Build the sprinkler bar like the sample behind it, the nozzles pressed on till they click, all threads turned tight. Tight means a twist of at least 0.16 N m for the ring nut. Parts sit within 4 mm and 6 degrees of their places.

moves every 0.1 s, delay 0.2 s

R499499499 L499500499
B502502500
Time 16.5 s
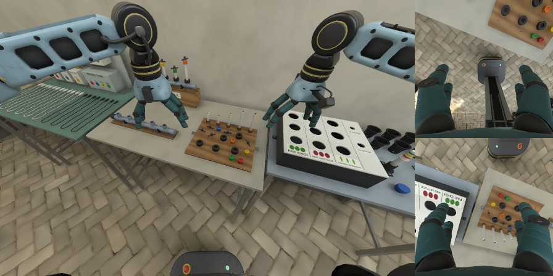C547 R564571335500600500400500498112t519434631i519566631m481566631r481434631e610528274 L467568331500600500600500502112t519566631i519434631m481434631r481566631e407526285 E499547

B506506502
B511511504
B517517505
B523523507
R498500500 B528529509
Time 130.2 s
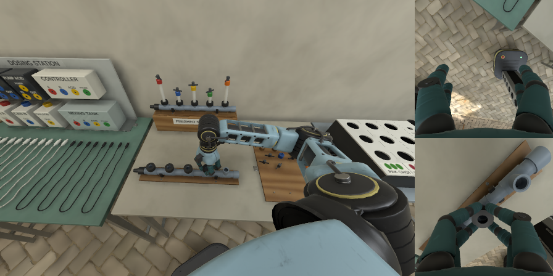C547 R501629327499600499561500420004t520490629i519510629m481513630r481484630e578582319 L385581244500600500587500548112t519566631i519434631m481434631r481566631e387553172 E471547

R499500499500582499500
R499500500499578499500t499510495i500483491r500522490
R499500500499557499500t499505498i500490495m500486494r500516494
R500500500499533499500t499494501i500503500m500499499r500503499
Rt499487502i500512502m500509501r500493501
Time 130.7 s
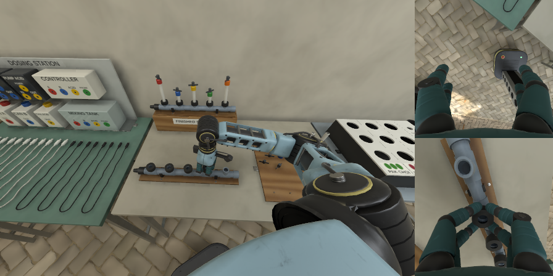C547 R501629327499600500457500410004t521490629i519510629m481513630r481484630e576587317 L385581244500600500587500548112t519566631i519434631m481434631r481566631e386553173 E471547

Rt499486502i500514502m500511501r500492501
Rt499489502i500513502m500511501r500492501
Rt499496500i500507500m500505500r500495500
Rt499500500i500502500m500501500r500499500
Ri500499500
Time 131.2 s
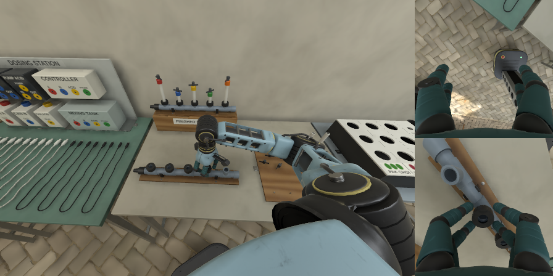C547 R501629327500600500440500420033t519475631i519524631m481524631r481476631e575588316 L385581244500600500588500548112t519566631i519434631m481434631r481566631e387553172 E471547

hold
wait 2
R501500499501475500500
R501500499501450500500
R501500500500431500500
R501499500500423500500
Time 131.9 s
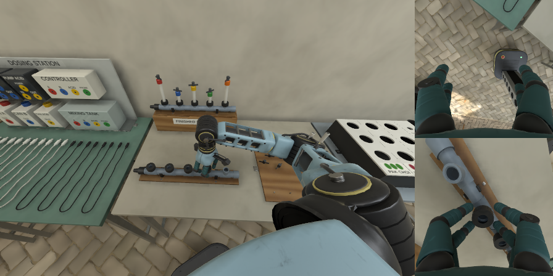C547 R500629327500600500451500413033t519476631i519524631m481524631r481476631e575588317 L385581244500600500588500548112t519566631i519434631m481434631r481566631e387553173 E471547

R501499500500420500500
R501499500500418500500
R501499500500418500500
R501500500500418500500
R501500499500418501500
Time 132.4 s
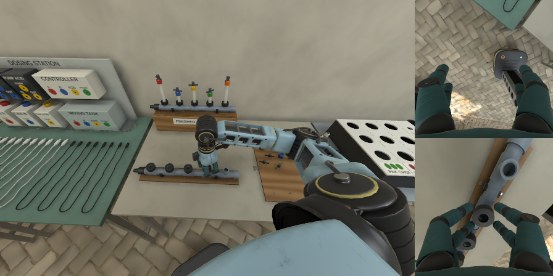C547 R500629327500600500541500409033t519476631i519524631m481524631r481476631e576584319 L385581244500600500587500548112t519566631i519434631m481434631r481566631e387553172 E471547

R501500499500418501500
R501500499500419501500
R502499500500419500500
R501499500500418500500
R501499500500418500500
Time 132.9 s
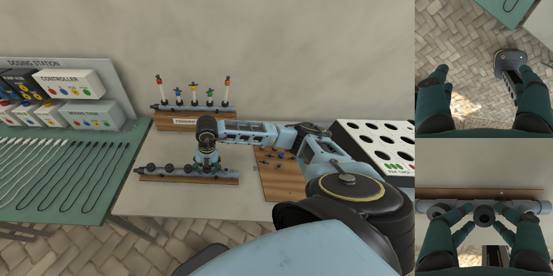C547 R501629327500600500600500509033t519476631i519524631m481524631r481476631e577580320 L385581244500600500587500548112t519566631i519434631m481434631r481566631e387553173 E471547

R501500500500418500500
R501500500500418500500
R501500500500418500500
R501499500500418501500
R501499499500419500500
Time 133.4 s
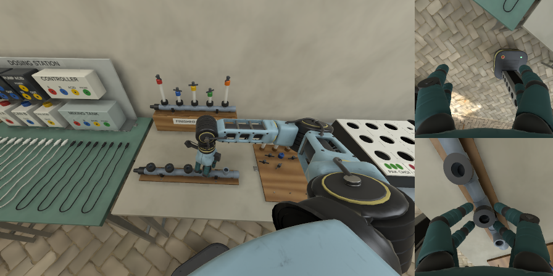C547 R501629327500600500535500593033t519476631i519524631m481524631r481476631e577576322 L385581244500600500587500548112t519566631i519434631m481434631r481566631e387553173 E471547

R501499499500423500500t500506500i500494500m500494500r500506500
R501500499500443500500t500504499i500497499m500497499r500503499
Rt500507498i500489497m500489497r500511497
Rt500505500i500495500m500495500r500505500
R501500500500495500500t500503501
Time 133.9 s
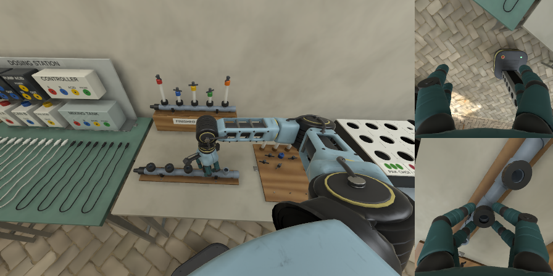C547 R501629327500600500442500581025t519480631i519521631m481521631r481479631e577574323 L385581244500600500587500548112t519566631i519434631m481434631r481566631e387553173 E471547

Rt500503501i500503501m500503501r500497501
Rt500501500i500499500m500499500r500501500
Rt500506497i500489496m500489496r500511496
Rt500510495i500482493m500482493r500518493
Rt500508497i500487495m500487495r500514495
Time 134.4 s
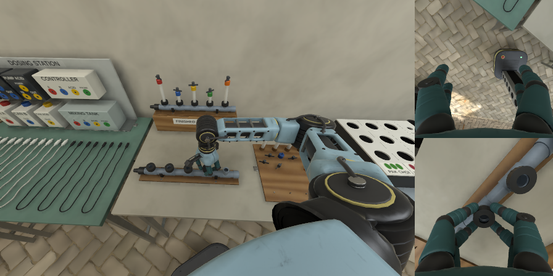C547 R501629327500600500435500576017t519484631i519517631m481518631r481482631e577574323 L385581244500600500587500548112t519566631i519434631m481434631r481566631e387553173 E471547

R501499499500504500500t500509497i500486495m500486495r500515494
R501499499500525500500
R501499499500549500500
R501499499500568500500i500486494m500486494
R501499499500577500500i500485493m500485493r500515493
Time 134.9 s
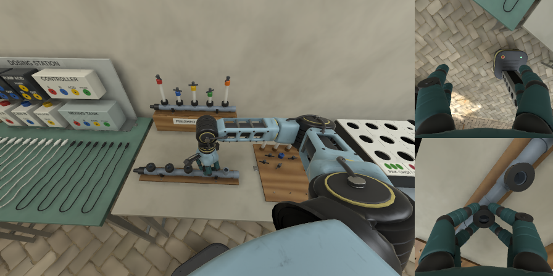C547 R501629327500600500446500584012t519486630i519514630m481515630r481485630e577574322 L385581244500600500588500548112t519566631i519434631m481434631r481566631e387553172 E471547

R501499499500580500500t499510496i500482492m500482492r500518492
R501499499500581500500t499512495i500481491m500480491r500520491
R501499499500582500500i500480490m500480490r500521490
R501499499500582500500
R501499499500582500500
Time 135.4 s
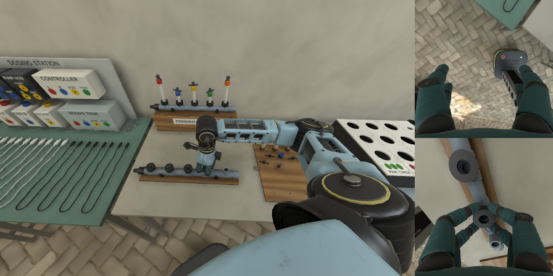C547 R501629327500600500546500589011t519487630i519514630m481514630r481486630e577576321 L385581244500600500587500548112t519566631i519434631m481434631r481566631e387553172 E471547

R501499499500582500500
R501499499501582500500
R501499499501582500500
R501499499500582500500
R501499499500582500500
